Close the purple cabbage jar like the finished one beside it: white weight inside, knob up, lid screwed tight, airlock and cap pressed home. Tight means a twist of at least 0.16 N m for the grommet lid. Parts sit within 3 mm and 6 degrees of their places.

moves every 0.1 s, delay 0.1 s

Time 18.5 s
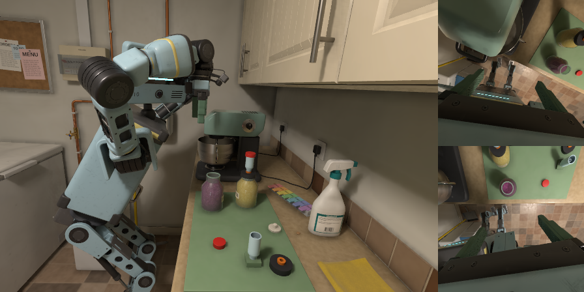C516 R479531440500600500527500404110e429504388 L477535509500600501527501404110e450516571

hold
B499499502
B495495506
B489489512
B484484519
B479479524
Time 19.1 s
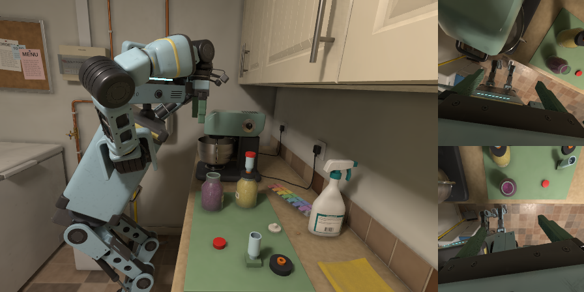C516 R479531440500600499529499404110e429504386 L476535509500600500529500404110e447516570

B475475530
B472471534
B469468538
B466465541
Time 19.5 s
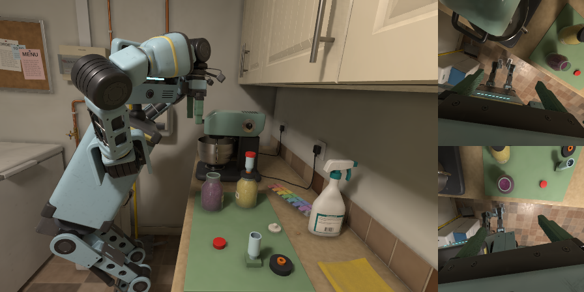C516 R476530434500600500537499407110e432504377 L467535503500600501537501407110e433516562

B464463543
B464462544
B463462544
B463462545
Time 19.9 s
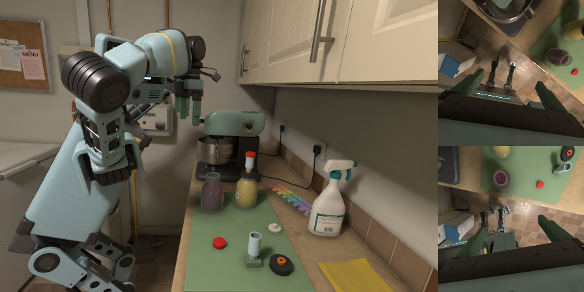C516 R472530426501600500549499413110e436504365 L455535493500600501548501413110e414516548

B465463544
B467465541
B469468537
B472471534
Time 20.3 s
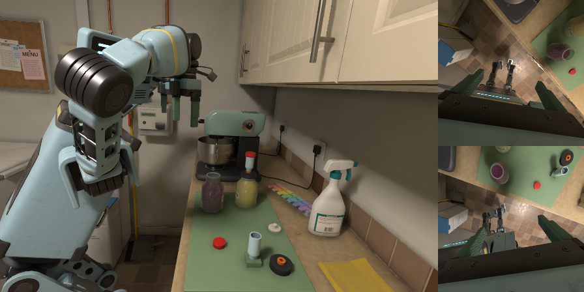C516 R471530418501600500560500420110e443504352 L444535482500600501560501420110e397516531

B475475530
B479479524
B484484518
B490490513
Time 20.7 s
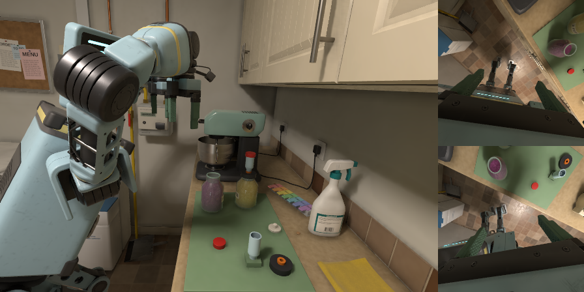C516 R470530412501600500567500426110e448504344 L438535473500600501567501425110e386516518

B495495507
hold
hold
hold
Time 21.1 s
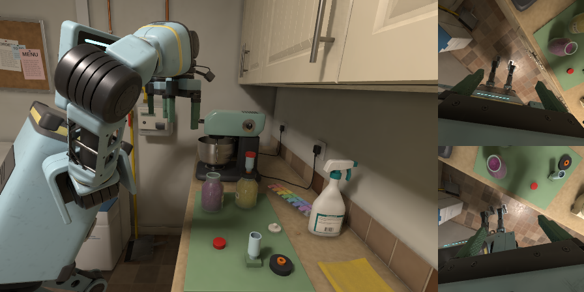C516 R470531411500600500569500427110e450504342 L437535471500600501568501427110e384516514

hold
hold
R499497500e508502499 L500497500
R499489499e519501498 L499489499e499490498
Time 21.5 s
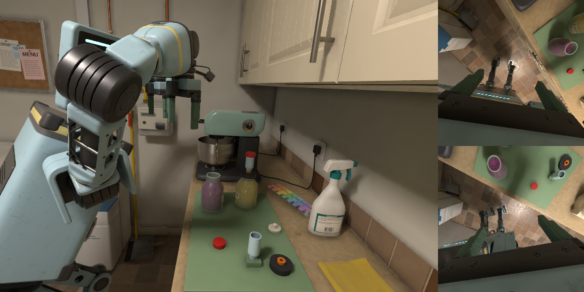C516 R470531411500600500568500427110e450504342 L437535471500600501568501427110e384516514

R499481499501500499500e522496498 L499480498501500499500e497481496
R499475499e518489500 L499474498e496476495
R499474499e513484502 L499473499e497477494
R500476500e509482502 L499476501e497478495
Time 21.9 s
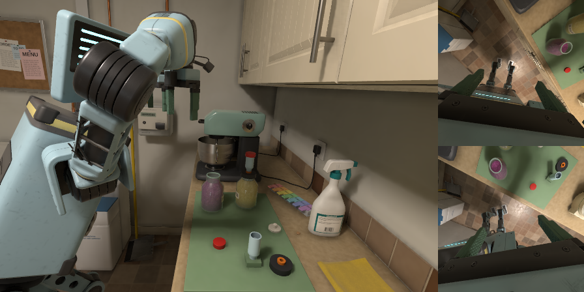C516 R469523410502600501569499427110e457502342 L436527471501600502568501427110e383509512

R501484501e508483501 L501484502e498482499
R502493502499500501500e508487500 L503494502499500501500e499488502
R502500502e506495501 L503501502
hold
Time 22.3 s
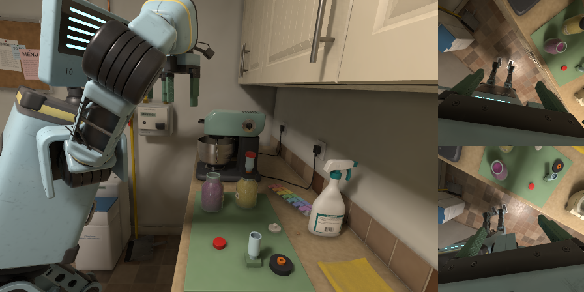C516 R470515411501600500569499427110e461495342 L436519471500600501568501427110e382501511

R500500500
hold
R499499500500500500460 L499499499500500500494
R506505500500501500460 L502504499499502498500
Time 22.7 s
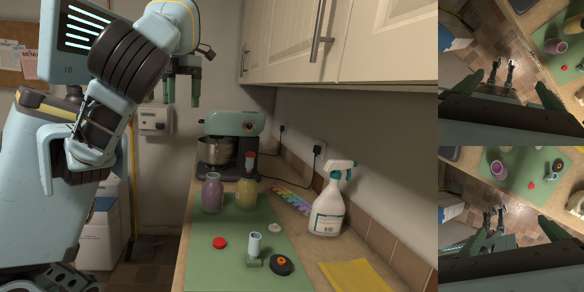C516 R470516411501600500568499427110e462495342 L437520472500600501568501427110e382501512

R517513501500503500460 L507511497498505496500e495501507
R529523501500506500460 L512519496496509493500e495504512
R537530501500508500461 L515525494495512490500e497512518
R542535500500509500500 L517530494495514489500
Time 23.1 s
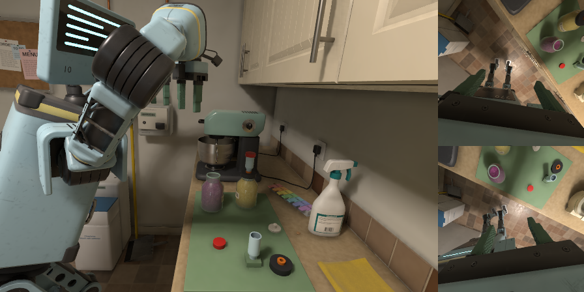C516 R477521411501600500565499424061e465497342 L439525470506600497563494422104e381502515

R544536501500510500500 L518530494495515488500
R543536501500510500500 L518530494496514488500
R542536501500510500500 L517530494496514487500
R542537500500509499500 L517529493497514487500
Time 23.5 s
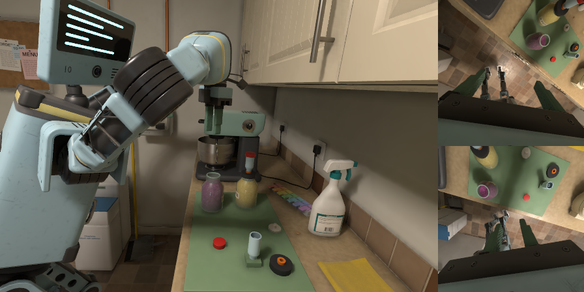C516 R495536412500600500553500415037e472504342 L447538468521597488542480412104e382512523

R542538500500509499500 L517529494497513486500
R541538501500510499500 L517530493498513486500
R541539501500510500500 L517530494498513486500
R540540501500509500500 L518529494499513486500
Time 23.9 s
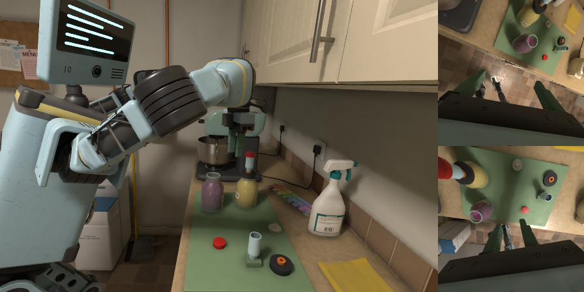C516 R513552413500600500541500409037e478510346 L454551465537590478518470406104e383524530

R539540501500509499500 L518529494500512485500
R539540500500510499500 L517529494500512484500
R538540501501510499500 L516529494500511485500
R536542501501509499500 L517528494501511485500
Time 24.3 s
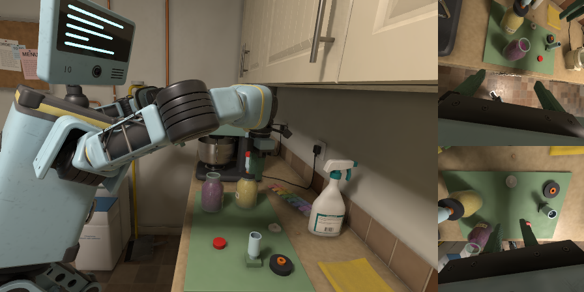C516 R531570413499600499527500404037e484515352 L462564462551581469493468405104e383537535

R535544501500509499500 L517529494502510484500
R531545501500509500500 L516529495502510483500
R526545501500509500500 L516529495502510483500
R518540501500508499500 L515529495502509483500
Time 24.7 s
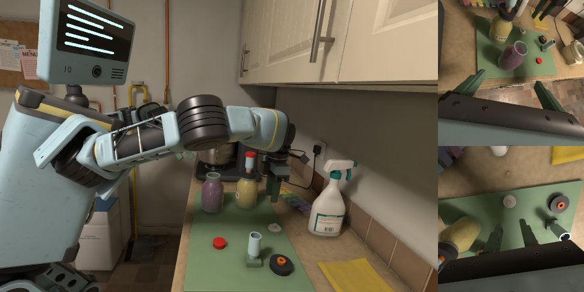C516 R546589414499600500513500401037e491522362 L469577460563568462471475408104e383551537

R510529502501506499500 L514529494503508483500
R505518501 L512529493504508483500
R502507500500501499500 L511528494504507484500e497531497
R500501500 L509525495503505486500e496527497
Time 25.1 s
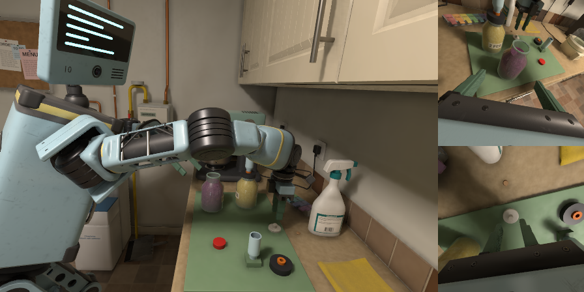C516 R551603414499600500505500400037e494528367 L475589457572553455454489412104e382565537

R500499501500500500500 L506518497502503490500e496522496
L503509498501502494500
R500500500 L501504499
hold
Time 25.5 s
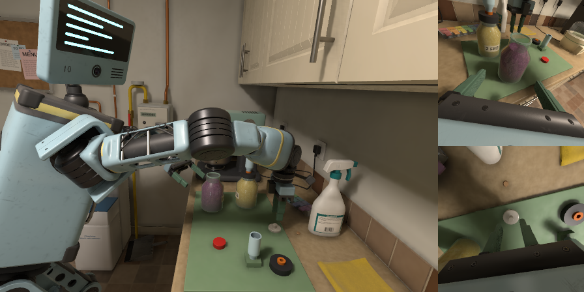C516 R551603415500600500504500400037e494527367 L478597455577543453448500415104e380575535

L501500500500500500500
hold
L500500500
hold
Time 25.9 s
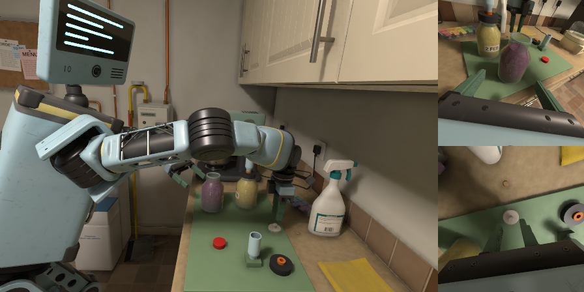C516 R551603415500600500504500400037e494527367 L478597455577542452447500415104e380575535

R500501500
R500508500
R501516500
R501521500
R501521500
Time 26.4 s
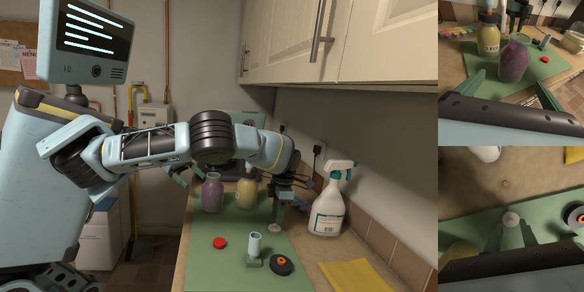C516 R552607414500600500504500400037e495529368 L478597455577542452447500415104e380575535

R500518500
R500514500500500499500
hold
R500503500500500500463
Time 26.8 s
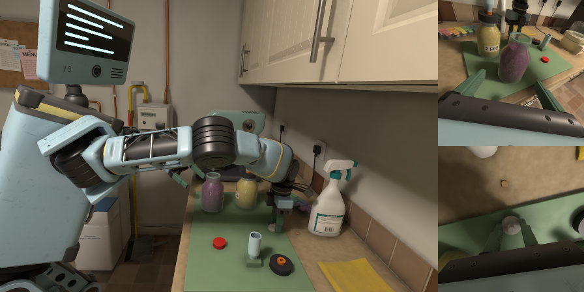C516 R552614415500600500504500400036e496532369 L478597455577542452447500415104e380575535

hold
hold
hold
hold
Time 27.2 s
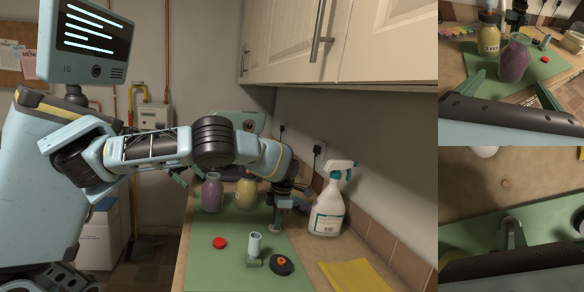C516 R552614415500600500504500400012e496532369 L478597455577542452447500415104e380575535

hold
R497491500 L509505493500500500497
R492479502 L517510486
R483467510500499500500 L522512482
R472463516500498500500e491480488 L524513482
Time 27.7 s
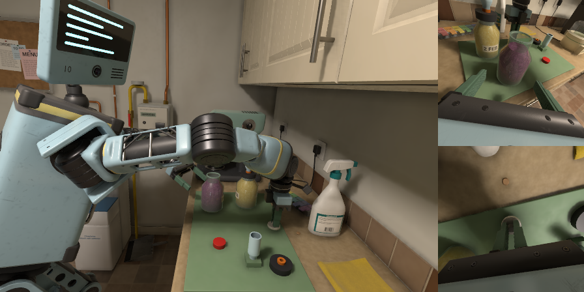C516 R550610415500600500504500400012e495530368 L482599452577542452447500415101e383576532

R466462520500497500500e489478489 L524510483
R464466521e490479494 L523507484
R462467522500498501500 L521505486
R461469522500498501500 L517504489
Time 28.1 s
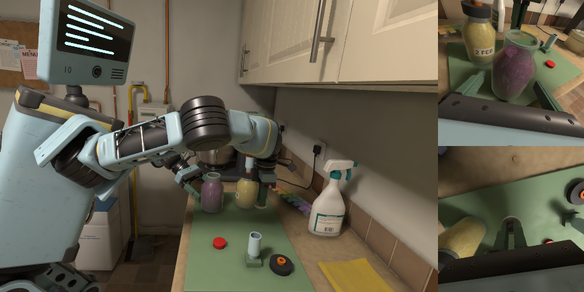C516 R536594423501600500507500400012e490520364 L492604445577542452447500415101e392578522

R460470523500498501500 L510503494
R459472524500498501500 L503501498500500500460
R458473525500497500500 L500500500500500500460
R458476524 L500499500500500500460
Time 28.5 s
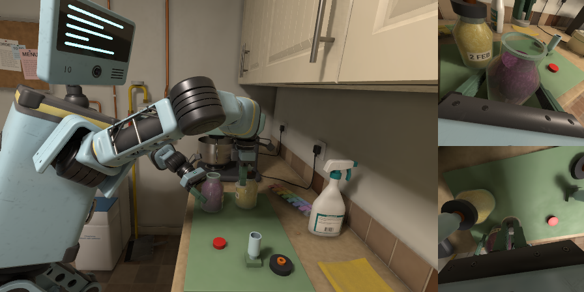C516 R519581432500600500511500401012e486511364 L497605442577542452447500415097e396578518

R458481523500498501500 L499499499500500500460
R460487522501498501500e496491510 L499499499500500500490
R470499517501498501500e502501507 L499499499500500500490
R482508510e505505506 L499499499500500500490
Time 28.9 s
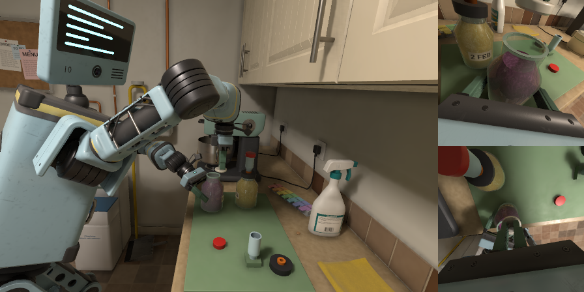C516 R501573442501600500514500401012e482504368 L497605442577542453448500415086e396578518

R492508504e503504503
hold
R499501500
hold
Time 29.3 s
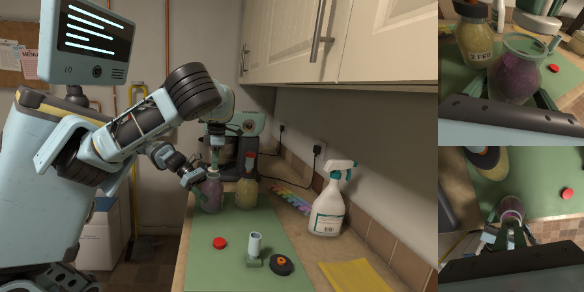C516 R496575445500600500515500401012e483506370 L497605442577542453448500415086e395578518

R500500500
hold
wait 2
R501506499
R501512499
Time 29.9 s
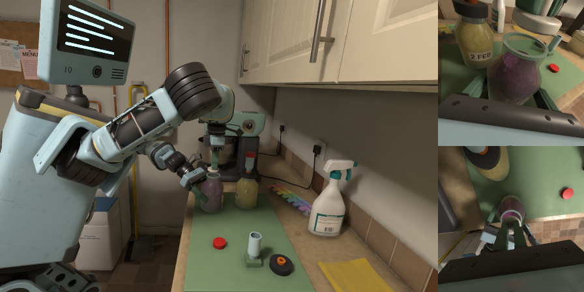C516 R496575445500600500515500401012e483506370 L497605442577542453448500415086e395578518

R500514499
R500513500
R500512500
R500512500
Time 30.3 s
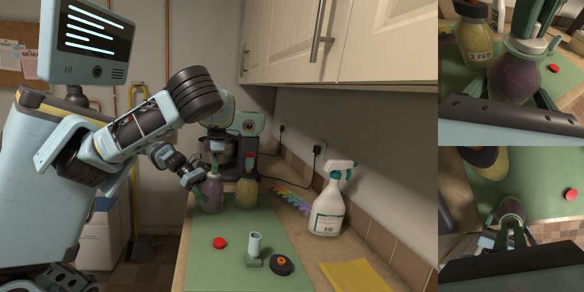C516 R496581445500600500515500401012e485507370 L497605442577542453448500415086e395578518

R500512499
R499511499
R499506500
hold
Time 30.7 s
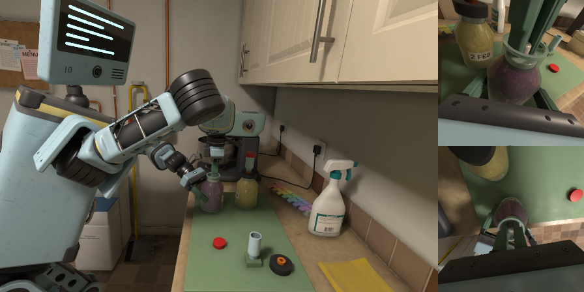C516 R496586445500600500515500401012e486509371 L497605442577542453448500415086e395578518

hold
R500502500500500500510
R500502500500500500506
hold
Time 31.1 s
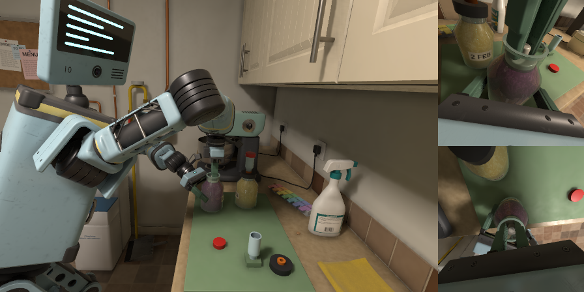C516 R496586445500600500515500401019e486509371 L497605442577542453448500415086e395578518

hold
R500495499
R501484499
R507477490500501499500
R517480475500503499500
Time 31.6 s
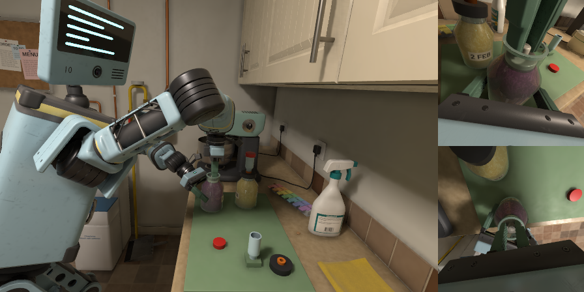C516 R496584445500600500515500401018e485508371 L497605442577543453448500415086e396578518

R525490463500504500540
R528500458499504501540
R529505456499504500540
R529507456500504500540 L500500500500501500500
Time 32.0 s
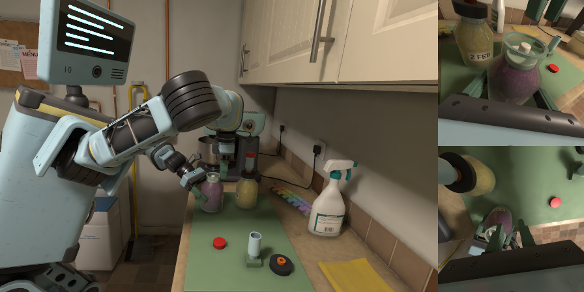C516 R506578431500600500510500400038e484511358 L497605442578542453448500415086e395578518

R528509457500505500532
R528511457499505499500
R528513458499504499500e498525474
R529513458500504500500
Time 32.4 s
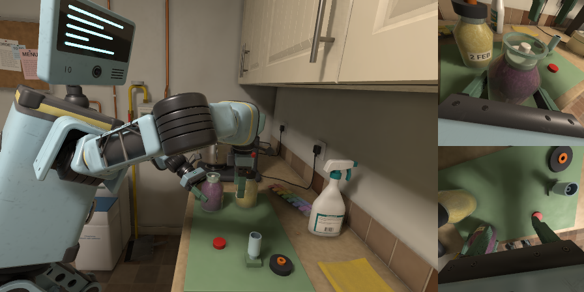C516 R519582412500600500503500400084e483520344 L497605442577542452447500415086e395578518

R528514458500505500500
R528516458499505500500
R527518459499505499500
R527519460499504499500
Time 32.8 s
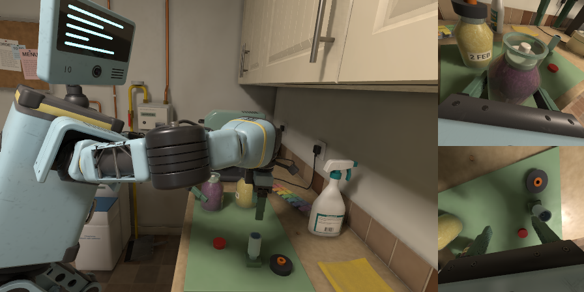C516 R532589394500600500496500400084e482531335 L497605442577542452447500415086e395578518

R525522462500504500500
R524525465500504500500
R518525472499504499500
R511521483499503499500
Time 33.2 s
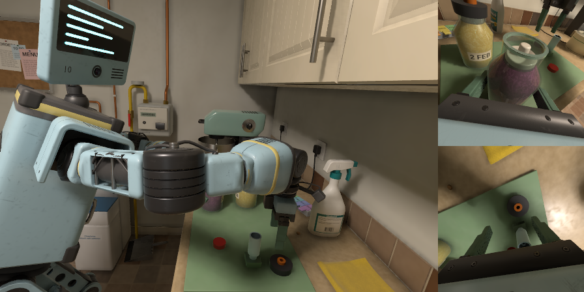C516 R543598378500600500490500401084e482538331 L497605442577542452447500415086e395578518

R506514492
R502506497
hold
R500500500
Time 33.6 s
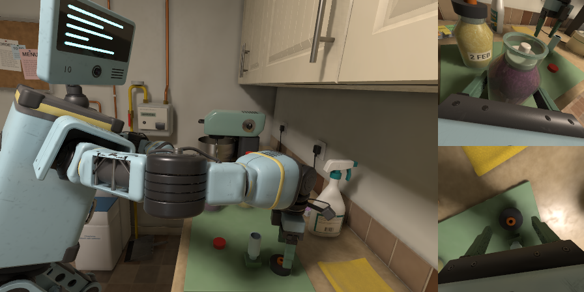C516 R546605373500600500487500401084e482540331 L497605442577542452447500415086e395578518

hold
hold
R499507501
R499515501
R499519501
